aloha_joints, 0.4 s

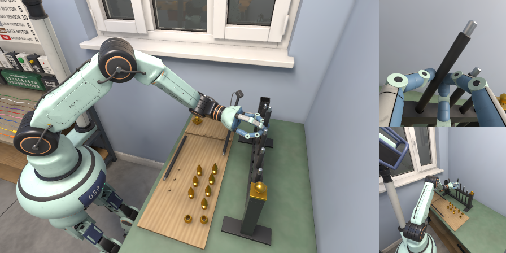R joints -35 46 89 -124 67 -123, 693 255 298, 96 -27 -1, -27 -96 -2, 8, tips 0 -21 146, 6 5 144, -5 5 143. Torso joints 304. Base. Camera 646 -309 787, -27 69 -67, 95 32 -5
[-0.604, 0.804, 1.550, -2.163, 1.173, -2.151, 0.05, 0.000, -0.021, 0.146, 0.006, 0.005, 0.144, -0.005, 0.005, 0.143, 0.304, 0.000, 0.000, 0.000]

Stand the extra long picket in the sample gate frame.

[-0.604, 0.819, 1.550, -2.169, 1.181, -2.136, 0.04, 0.000, 0.001, 0.135, -0.014, -0.008, 0.129, 0.013, -0.008, 0.129, 0.304, 0.000, 0.000, 0.000]
